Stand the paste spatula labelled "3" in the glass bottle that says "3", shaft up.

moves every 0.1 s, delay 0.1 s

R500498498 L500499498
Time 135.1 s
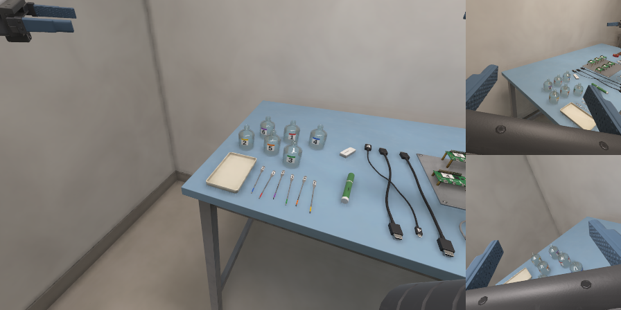C533 R611501368438507578578518560110e684587247 L417501390590507543542518411110e339583278

L502499498
L511500498502501503500
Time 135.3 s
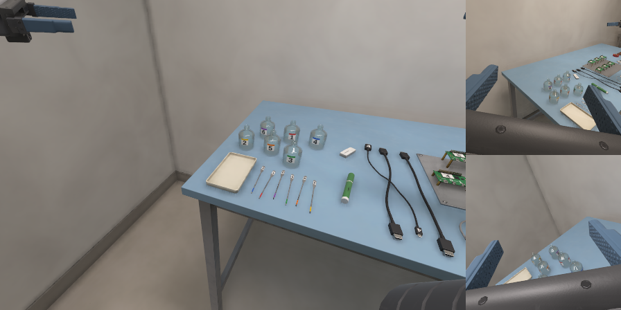C533 R611501368438507578578518560110e684587247 L417502390590507543542518411110e339583278

L526502499504503507500
L543506498507505512500e511489518
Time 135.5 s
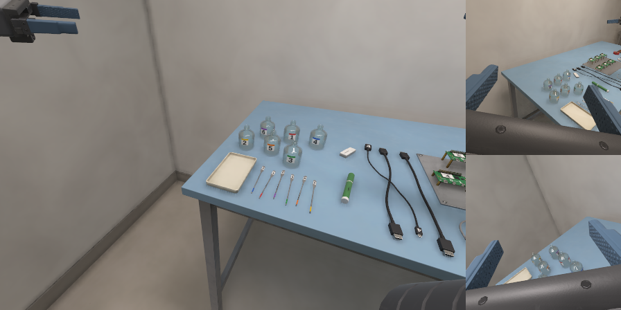C533 R611500368438507578578518560110e684587247 L420502390590509543540520411110e340583279

L560511497510507516500e514483523
L574515494513510520500e518478528
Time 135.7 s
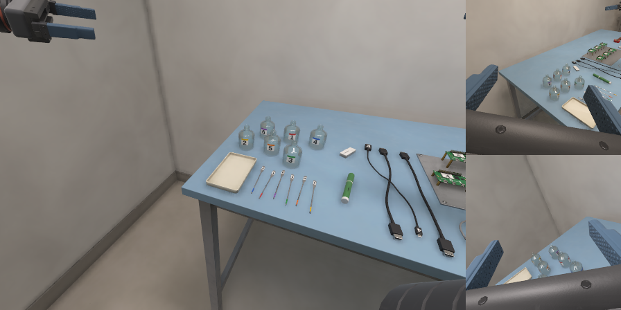C533 R612501368438507578578518560110e684587246 L431504390591516540534529411110e342581282

L585520489515512524500e523476532
L591526484518514527500e526470534
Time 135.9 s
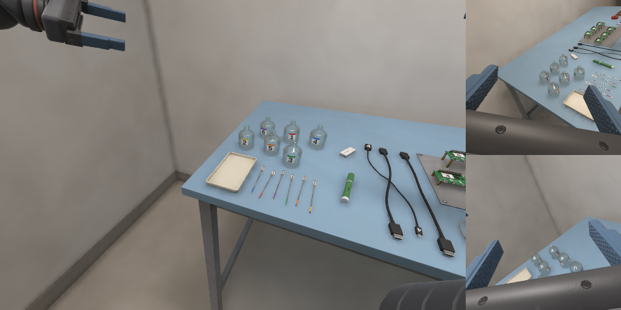C533 R611500368438507578578518560110e684587247 L448508388590526534521543412110e345576287

L595532479520517529500e531466536
L597540473522520532500e535463537
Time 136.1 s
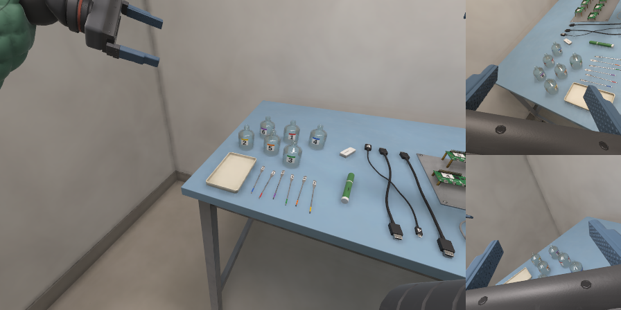C533 R611500367438507578578518560110e684587247 L468514385587540529500557418110e350570294

R499498498 L591545468522522532500e536460534
L584551464523523533500e540461533
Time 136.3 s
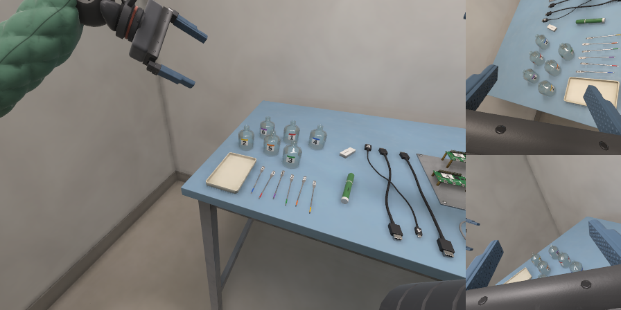C533 R611501367438507579578518560110e684587246 L489524379579556524474567430110e357561302

L576554461524525534500e543457531
R499498498 L563556461522526533500e543459527
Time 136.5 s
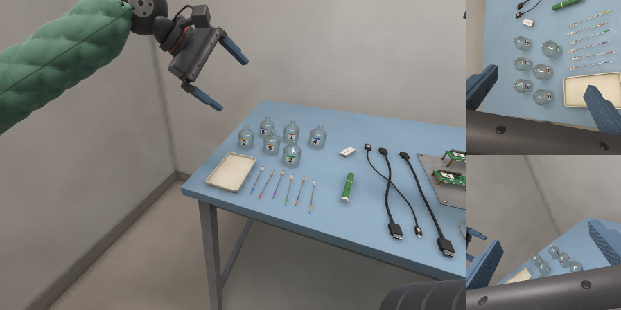C533 R611501367438507579578518560110e684588246 L507536371568570522446568450110e365553308

L551558462521527532500e543460523
L541556464519526531500e543461520
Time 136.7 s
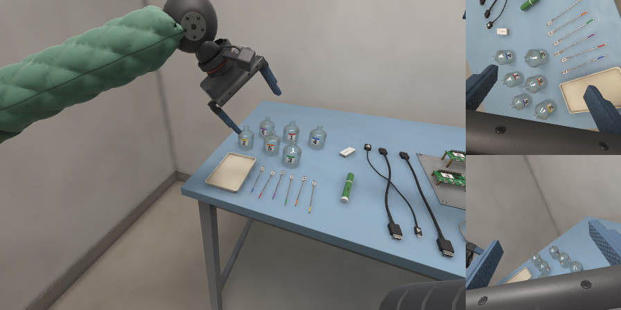C533 R611501367438507579578518560110e684587246 L520549363553582522423557474110e373544314

L529552467516524528500e541465516
L520548470514523526500e539468513
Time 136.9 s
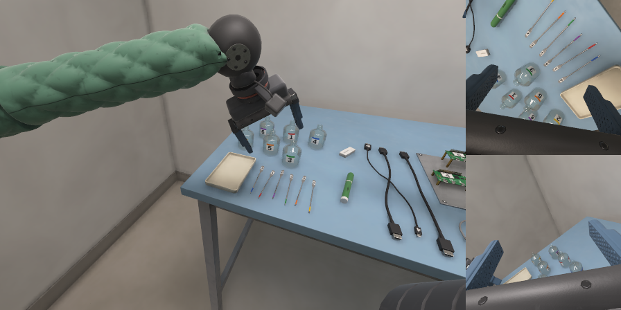C533 R611500367439507579578518560110e683587247 L528561356539589525409541497110e382535318

L512540476512520522500e534474510
L507532481510516519500e529479508
